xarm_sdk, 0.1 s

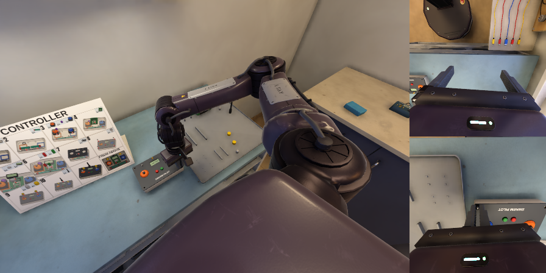R 407 -217 48, 0 0 -100, 10 100 0, 8. L 337 279 232, 0 0 -100, 24 97 0, 110. Base. Head -46 52. Camera 107 -54 649, 43 -45 -78, -72 -70 0
right.set_servo_cartesian([407.3, -217.3, 48.2, 179.8, -0.3, 174.5])
right.set_gripper_position(59)
left.set_servo_cartesian([337.4, 279.2, 232.0, -180.0, -0.2, 166.0])
left.set_gripper_position(850)
base.move(0.0, 0.0, 0.0)
head.move(-45.8, 51.6)

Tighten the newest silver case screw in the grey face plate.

right.set_servo_cartesian([407.5, -217.6, 48.7, 179.8, -0.3, 174.5])
right.set_gripper_position(175)
left.set_servo_cartesian([337.4, 279.1, 232.0, -180.1, -0.2, 166.0])
base.move(0.0, -0.1, 0.0)
